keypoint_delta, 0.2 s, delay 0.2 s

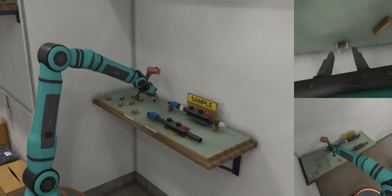R 42 650 1861, 43 69 59, -81 0 59, 45. Camera 710, 0 33 94, 100 0 0

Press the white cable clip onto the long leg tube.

R513521519
